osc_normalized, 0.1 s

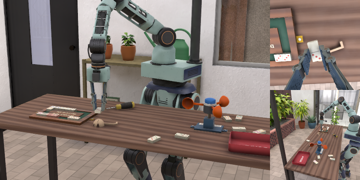R 543 -23 81, 0 -1 -100, -45 89 0, 27. Base. Camera 1825 1140 590, -78 -58 -24, -60 80 0

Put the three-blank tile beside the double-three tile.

[0.025, -0.134, -0.013, -0.002, -0.004, -0.059, 1.00, 0.000, 0.000, 0.000]
